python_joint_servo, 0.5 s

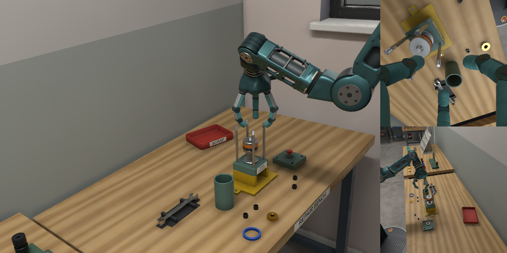R joints -41 19 98 -37 -99 -122, 434 226 243, -1 0 -100, -87 49 1, 61, tips 0 -39 153, 34 20 153, -34 19 153. Torso joints 845. Base. Camera -562 748 729, 87 -28 -41, -33 -94 -7
arm.servo_j([-0.723, 0.331, 1.707, -0.653, -1.732, -2.123])
arm.gripper.move(0.061)
arm.move_thumb(0.000, -0.039, 0.153)
arm.move_index(0.034, 0.020, 0.153)
arm.move_middle(-0.034, 0.019, 0.153)
torso.move(0.845)
base.move(0.000, 0.000, 0.000)

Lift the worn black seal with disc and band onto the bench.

arm.servo_j([-0.633, 0.388, 1.446, -0.628, -1.518, -2.056])
arm.gripper.move(0.062)
